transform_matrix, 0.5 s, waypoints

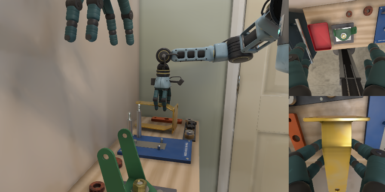R 478 -405 119, 0 0 -100, -3 100 0, 40, tips 19 -28 130, 19 28 131, -19 27 131, -19 -27 131. L 430 140 378, 0 0 -100, 0 -100 0, 112, tips 19 66 131, 19 -66 131, -19 -66 131, -19 66 131. Base. Camera 227 471 349, 35 -91 -20, -93 -36 1
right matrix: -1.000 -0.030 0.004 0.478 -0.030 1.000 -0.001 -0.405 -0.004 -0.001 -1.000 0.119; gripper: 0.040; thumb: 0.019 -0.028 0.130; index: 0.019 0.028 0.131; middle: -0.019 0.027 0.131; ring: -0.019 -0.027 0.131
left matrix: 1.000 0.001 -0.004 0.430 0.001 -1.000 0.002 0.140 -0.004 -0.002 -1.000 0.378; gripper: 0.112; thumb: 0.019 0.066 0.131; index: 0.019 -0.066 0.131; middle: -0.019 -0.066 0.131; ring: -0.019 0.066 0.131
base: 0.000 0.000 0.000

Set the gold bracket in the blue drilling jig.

right matrix: -1.000 -0.015 -0.005 0.415 -0.015 1.000 0.002 -0.352 0.005 0.002 -1.000 0.175; gripper: 0.020; thumb: 0.019 -0.017 0.128; index: 0.019 0.010 0.126; middle: -0.019 0.012 0.127; ring: -0.019 -0.012 0.127
left matrix: 1.000 0.001 -0.001 0.428 0.001 -1.000 0.000 0.141 -0.001 0.000 -1.000 0.379
base: 0.000 0.000 -0.001
